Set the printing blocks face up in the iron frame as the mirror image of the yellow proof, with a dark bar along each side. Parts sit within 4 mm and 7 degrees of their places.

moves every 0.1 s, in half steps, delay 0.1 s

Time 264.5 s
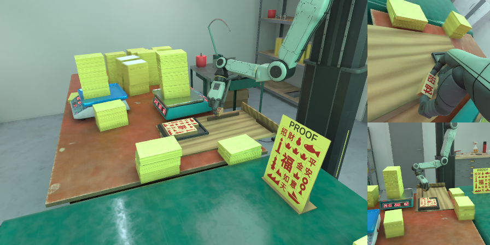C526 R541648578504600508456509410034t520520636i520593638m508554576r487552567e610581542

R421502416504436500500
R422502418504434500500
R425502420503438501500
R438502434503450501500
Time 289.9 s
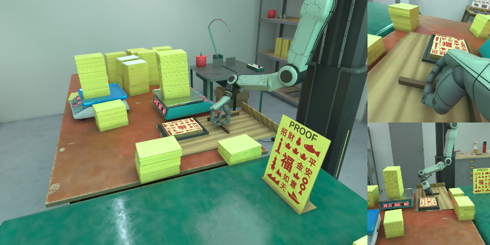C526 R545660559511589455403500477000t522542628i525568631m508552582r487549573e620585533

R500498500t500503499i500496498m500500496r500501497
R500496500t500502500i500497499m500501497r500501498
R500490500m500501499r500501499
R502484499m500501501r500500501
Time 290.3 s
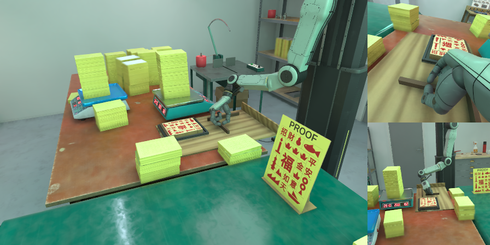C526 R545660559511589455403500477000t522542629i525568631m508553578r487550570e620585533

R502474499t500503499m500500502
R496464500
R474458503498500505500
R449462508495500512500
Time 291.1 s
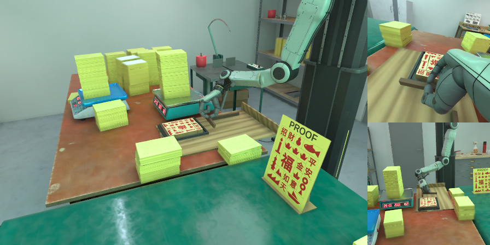C526 R525650561497587450404484478000t522542629i524567631m508553580r487550571e613583539

R459504505498502513500t501505498i501495498m500501498r500501499
R477502504t501506497m500501497r500501497
R489502501i501494497
Rt500505498i500496498
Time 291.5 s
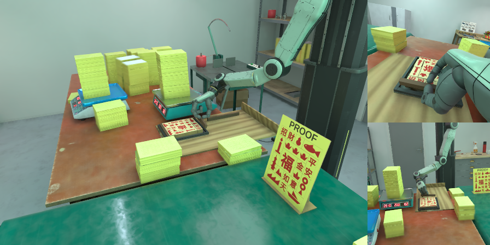C526 R517651563491585449405477479000t522542629i525567631m508554577r486551569e606580545

Rt500503498i500497498m500500501r500500501
Rm500500502r500499502
R500502500499500503500m500499503r500499502
R498508501494502510500r500499502
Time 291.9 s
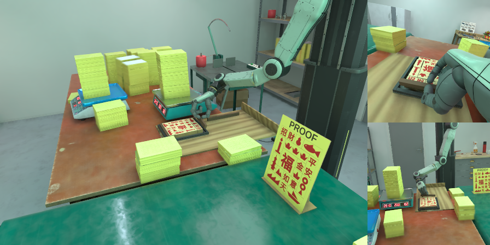C526 R517651562490585449405477479000t522542629i524567631m508554578r486551570e605579545

R498514501489504518500
R500518500t501504499
R500518500497502504500
R496512500
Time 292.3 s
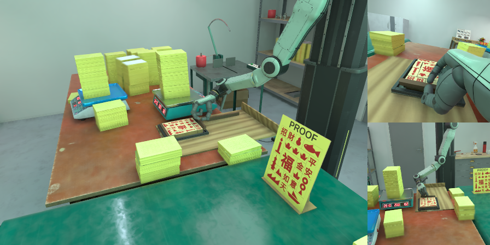C526 R516654562482581445407468482000t522542629i524567631m508553580r486550571e604578548

R490504499
R488498500
R488498500
R493500499
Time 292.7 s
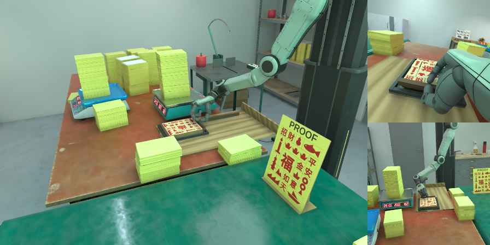C526 R514655562482581445407467483000t522542629i524568631m508553580r486550571e602577550

hold
R500502500
R502504499
R502506499
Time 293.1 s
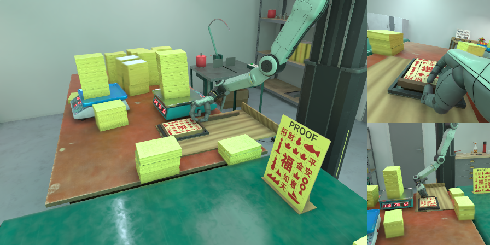C526 R514655562482581445407467483000t523542629i524568631m508553580r486550571e601577550

R500510500
R500510500
R500510500
hold
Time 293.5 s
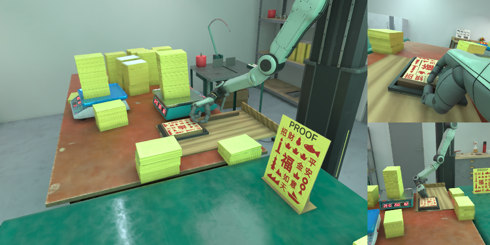C526 R514657562482581445407467483000t523542629i524568631m508553580r486550571e601576551

Rt500503499i500497499
Rt500501500i500499500
Rt500499500i500501500
hold
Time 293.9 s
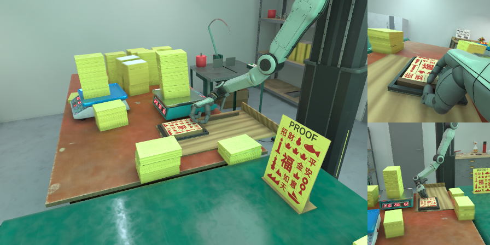C526 R514658562482581445407467483000t522541629i524568631m508553580r486550571e600576552

Rt500499500i500502500
R500500500t500498500
Rt500496500i499505501
Rt500498500i499505501
Ri499505501
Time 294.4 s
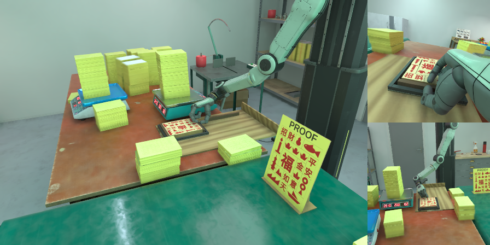C526 R514658562482581445407467483003t522539629i524570631m508553580r486550571e600576552

hold
R500498500
R500482500
R502468499m500500503r500499502
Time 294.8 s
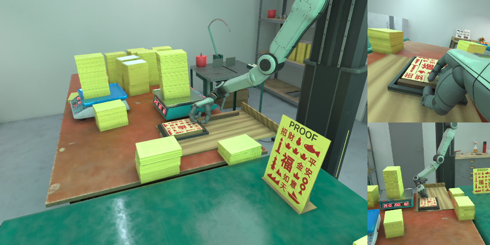C526 R514658562482581445407467483006t522538629i524574631m508553580r486550571e600576552

R502476499t500501499i500499499m500500506r500499505
Rm500500507r500499506
Rm500500505r500500505
Rr500500503
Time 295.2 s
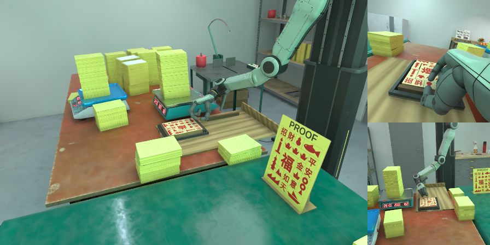C526 R514653562482581445407468482005t522539629i524574631m508552586r487549576e603578549

Rm500500502r500500502
hold
R509500504501508497500t500498500i500502500
R522500515502526495500
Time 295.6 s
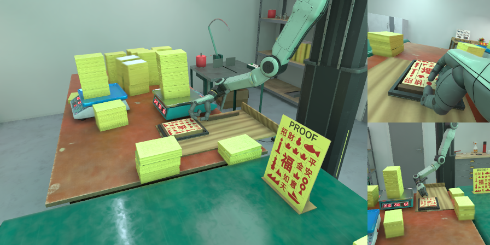C526 R514653562482581445407468483005t522539628i524574631m508552589r487549579e603578549

R535502522501538493500
R542500522502542492500
R547500526501550490500
R553502532499560487500
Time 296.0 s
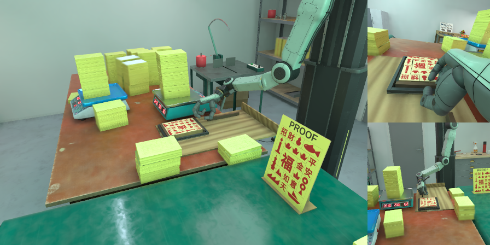C526 R520653567473583451404473506008t522537629i524576631m508552589r487549579e616584537

R557502537498564485500
R559500536498566488500
R554500534496562489500
R550502532496556489500
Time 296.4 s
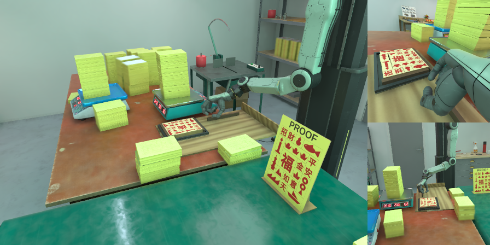C526 R532653575462586465415483550008t522537629i524576631m508552589r487549579e631586519

R544502530497552490500
R540502526495546491500
R536502523493542492500
R533502523494542494500
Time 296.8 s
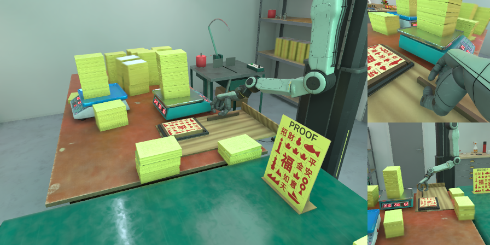C526 R542654582457587477440491580008t522537629i524576631m508552589r487549579e639586509

R533500523494540494500
R533500523494540494500
R527502519494534494500
R519502514497522495500
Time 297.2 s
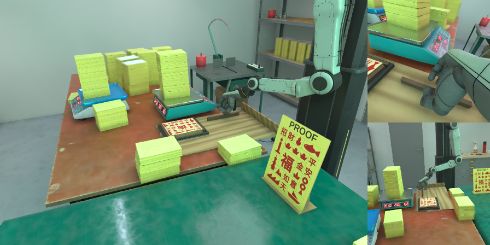C526 R550654588455588486468498595008t522537629i524576631m508552589r487549579e643585505

R511502508499512498500
hold
hold
R498514501501500497500
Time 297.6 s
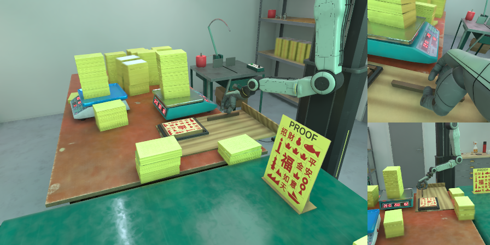C526 R552654590454588490478500598008t522537629i524576631m508552589r487549579e644585504

R498526501500500496500
R498528501
R498522501
R500514500
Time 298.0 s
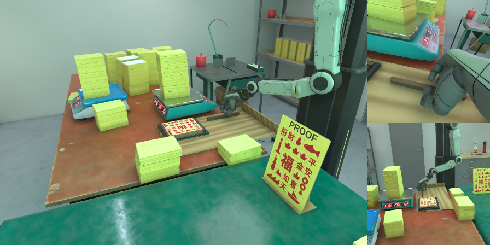C526 R552658590456589490478500598008t522537629i524576631m508552589r487549579e643585506

R502510499
hold
hold
Rt500502500i500498500
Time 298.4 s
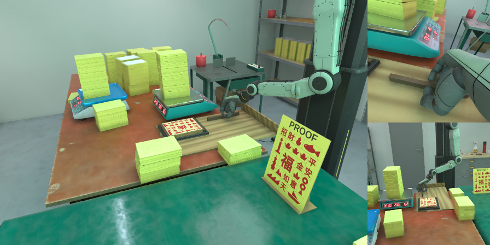C526 R552661590456589490478500598008t522537629i524576631m508552589r487549579e643585506

Rt500506500i500495500
R500500500t500505500
Ri501495500
Rt500502500i501495500
Rt500502500i501495500
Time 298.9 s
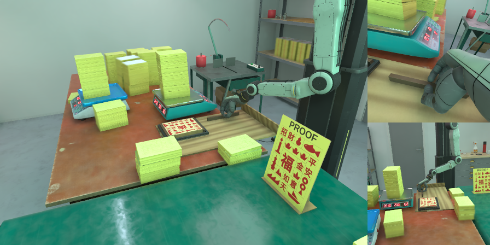C526 R552661590456589490478500598000t522542629i524571631m508552589r487549579e643585506

Rt500499499i500499499
Rt500501498i500498498m500500498r500500498
Rt501504497i501496497m500500496r500500496
hold
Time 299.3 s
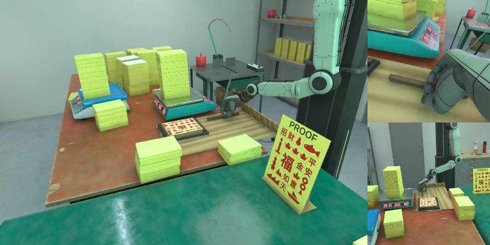C526 R552660590456589490478500598000t522542628i525568630m508552589r487549579e643585506

Rt501505499i501495498m500500496r500500497
Rm500500496r500500497
Rm500500496r500500497
Rt500505498m500500496r500501497
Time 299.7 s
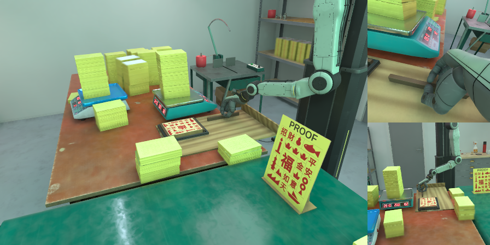C526 R552660590456589490478500598000t523542628i525568631m508553583r487549574e643585506

Rm500500496r500501497
hold
R500500500i501494497m500501497r500501497
R500496500
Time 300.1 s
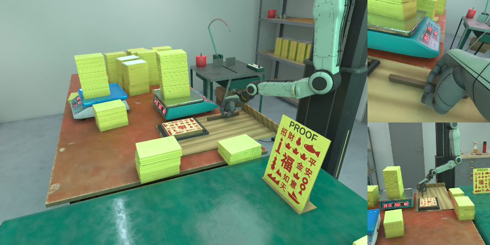C526 R552660590456589490478500598000t523543628i525568631m508553578r487550571e643585506

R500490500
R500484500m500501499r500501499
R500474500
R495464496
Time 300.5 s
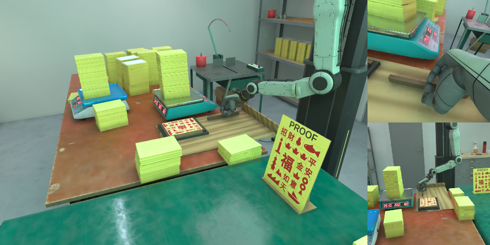C526 R552658590456589490478500598000t522543628i525568631m508554576r486551568e643585506

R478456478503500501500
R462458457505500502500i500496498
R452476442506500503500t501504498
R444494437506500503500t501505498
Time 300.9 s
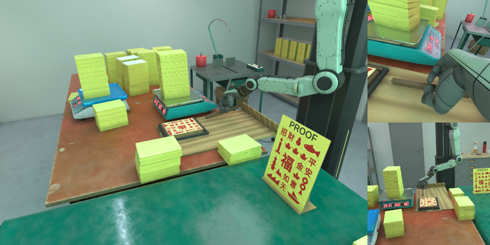C526 R548650585456589492479498598000t522542628i525568631m508554576r486551568e647584505

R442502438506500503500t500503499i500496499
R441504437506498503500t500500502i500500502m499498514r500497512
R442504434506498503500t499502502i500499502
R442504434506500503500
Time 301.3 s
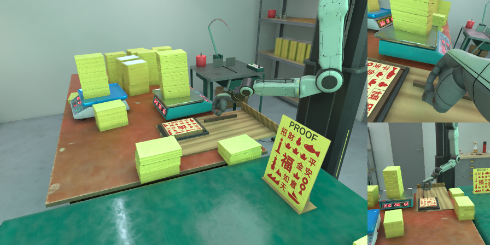C526 R535649571454589497479492597000t523547627i525563630m508553579r487550571e649585511

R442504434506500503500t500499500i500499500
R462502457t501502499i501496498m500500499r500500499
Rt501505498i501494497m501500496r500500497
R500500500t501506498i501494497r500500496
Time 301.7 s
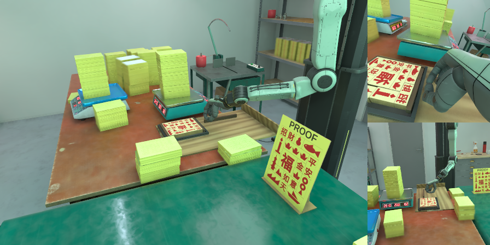C526 R524650559453588502479486597000t522547629i525563631m508552589r487548579e644586517

Rt500502499i500498499m500500496r500500496
R501500502500500500500r500500497
R519504521497500499500t500499499i500501499r500500499
R544506551492500498500t500494500i499507500m500500502r500500502
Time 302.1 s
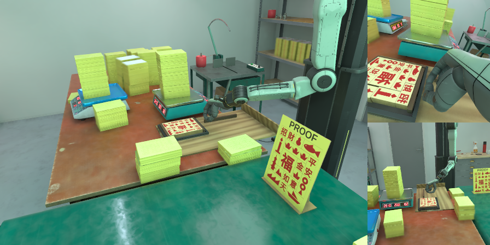C526 R524650559453588502479487597000t522548629i525562631m508552584r487548574e644586517

R560508565492500498500t500490501i499512500m500499504r500500505
R560508565492500498500i498512500m500500505r500500505
R558508562492500498500t500494500i499507500
R551506558492500498500m500501502
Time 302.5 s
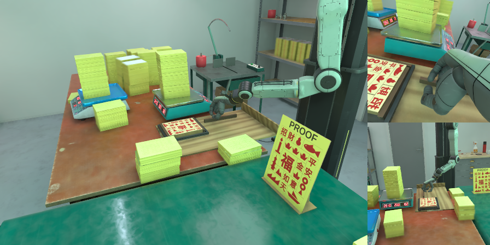C526 R535652571454589496478494597005t522539629i524574630m508552588r487548579e648585511

R546508554494500497500
R538506543496502497500
R525504527
R514502513499500498500t500501500
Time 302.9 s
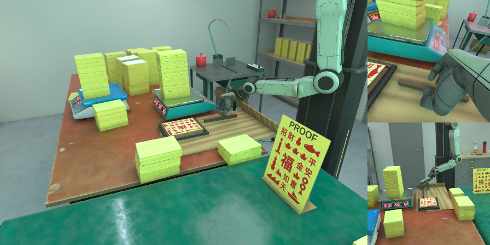C526 R545653583455589490478500598009t522536628i524576630m508552589r487548580e647585506

R505500504
hold
hold
R500502500
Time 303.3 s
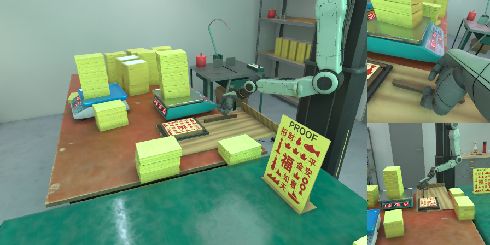C526 R547653584456589490478500598008t522537628i524576630m508552589r487548580e646585506

R500514500500504500500
R500526500500506500500
R500528500
R500524500
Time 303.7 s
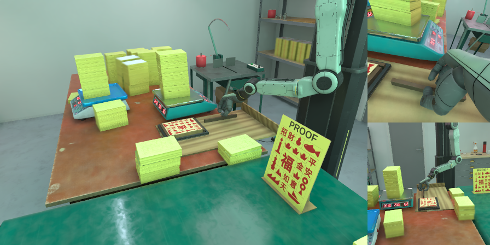C526 R547656584456589491481500598008t522537628i524576630m508552589r487548580e646585507

R500518500
R500510500
R500504500
hold
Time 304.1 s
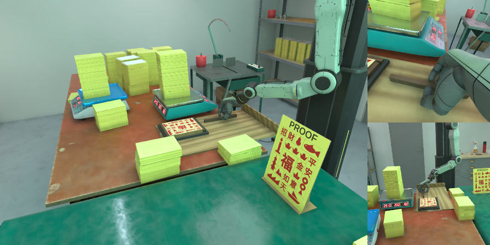C526 R547660584456589491481500598008t522537628i524576630m508552589r487548580e645585507

hold
Ri500499500
Rt500504500i500496500
hold
Ri501496500
Rt500502500i501496500
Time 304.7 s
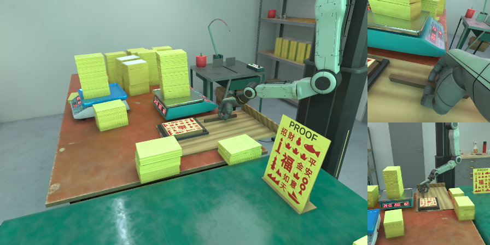C526 R547661584456589491481500598004t522540629i524573631m508552589r487548580e645585507

Rt500502500i500496500
Rt500503500i500496500
Rt500498500i500496500
Rt500500499i500499499
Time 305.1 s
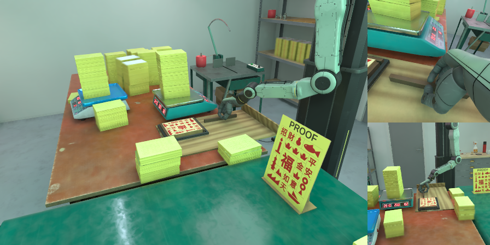C526 R547661584456589491481500598000t522542629i524569631m508552589r487548580e645585507

Rt501503498i501497498m500500497r500500497
Rt501506497i501497497m500500496r500500496
hold
Rt500505498i500495498m500500496r500500497
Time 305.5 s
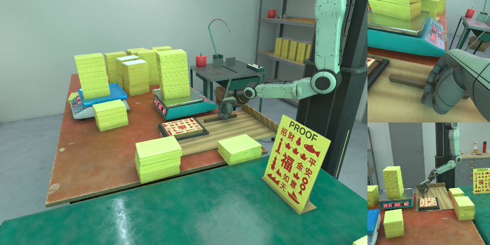C526 R547661584456589491481500598000t523542628i525568630m508553587r487548577e645585507

Rm500500496r500500497
Ri501495498m500500496r500500497
Rm500500496r500501497
R500498500i501495497m500500496r500501497
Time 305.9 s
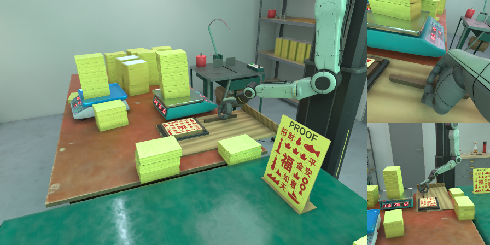C526 R547660584456589491481500598000t522542628i524568631m508553582r487548573e645585507

R500496500t501506498i501494497m500500496r500501497
R500490500
R500484500m500501498r500501498
R500474500
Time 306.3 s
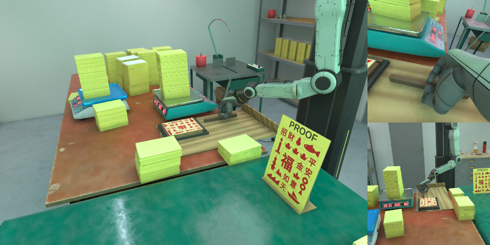C526 R547659584456589491481500598000t522543628i524568631m508553577r487550570e645585507

R498464497
R483458482503500501500r500501499
R467458461505500502500
R454476446508500502500
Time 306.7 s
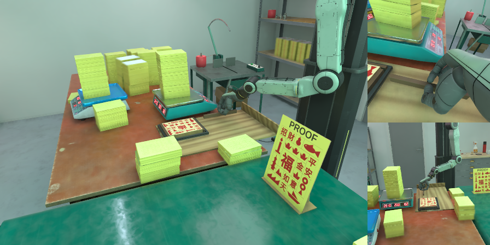C526 R546652583455589492481499598000t522543628i524568631m508554576r486551568e647585507

R445494439508498502500
R440502435506498503500
R440504433507498505500
R439506431507498505500
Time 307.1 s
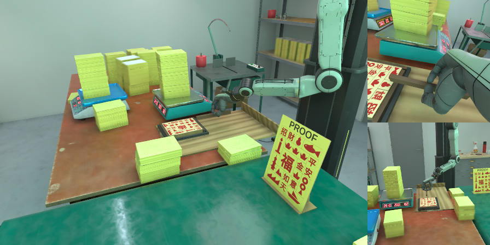C526 R534649570454589498481493598000t522543628i524568631m508554576r486551568e649585512

R434504427508498502500
R429504423508498502500
R426504418509498504500
R425506416509498504500
